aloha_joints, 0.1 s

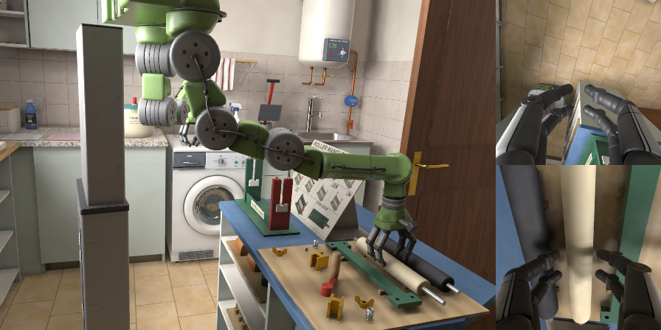R joints 20 19 43 27 151 99 -43, 600 -374 50, 10 -1 -99, -99 13 -10, 55, tips 18 -35 147, 18 35 147, -18 35 146, -18 -35 146. L joints 59 0 73 40 121 147 -111, 326 597 197, 0 0 -100, 99 11 0, 16, tips 18 16 147, 18 -16 147, -18 -16 147, -18 16 147. Torso joints 786. Base. Camera -204 -1096 524, 42 88 -23, 90 -42 6
[1.022, -0.004, 1.266, 0.697, 2.113, 2.557, -1.939, 0.13, 0.018, 0.016, 0.147, 0.018, -0.016, 0.147, -0.018, -0.016, 0.147, -0.018, 0.016, 0.147, 0.341, 0.323, 0.758, 0.463, 2.637, 1.735, -0.749, 0.43, 0.018, -0.035, 0.147, 0.018, 0.035, 0.147, -0.018, 0.035, 0.146, -0.018, -0.035, 0.146, 0.786, 0.000, 0.000, 0.000]

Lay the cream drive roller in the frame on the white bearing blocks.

[1.023, -0.004, 1.266, 0.697, 2.113, 2.557, -1.939, 0.13, 0.018, 0.016, 0.147, 0.018, -0.015, 0.147, -0.018, -0.016, 0.147, -0.018, 0.016, 0.147, 0.341, 0.329, 0.724, 0.463, 2.654, 1.696, -0.733, 0.30, 0.018, -0.025, 0.147, 0.018, 0.025, 0.147, -0.018, 0.025, 0.146, -0.018, -0.025, 0.146, 0.786, 0.000, 0.000, 0.000]
